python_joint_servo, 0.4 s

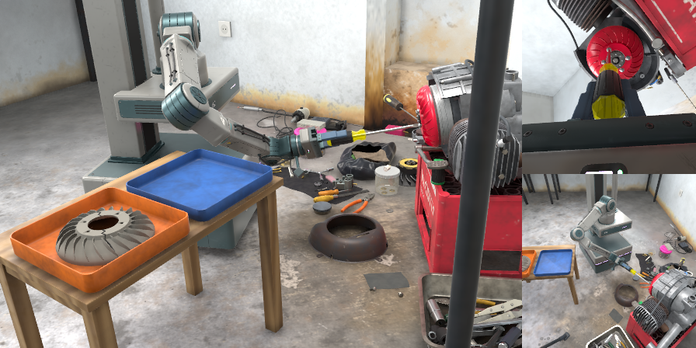R joints 72 105 41 116 -70 -68 83, 565 -67 361, 97 14 18, 5 67 -75, 31. Torso joints 108. Base. Camera 744 -1589 952, -25 87 -42, 97 25 -6
arm.servo_j([1.255, 1.832, 0.718, 2.017, -1.229, -1.189, 1.447])
arm.gripper.move(0.031)
torso.move(0.108)
base.move(0.000, 0.000, 0.000)

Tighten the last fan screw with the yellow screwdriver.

arm.servo_j([1.186, 1.777, 0.653, 2.012, -1.202, -1.298, 0.841])
arm.gripper.move(0.021)
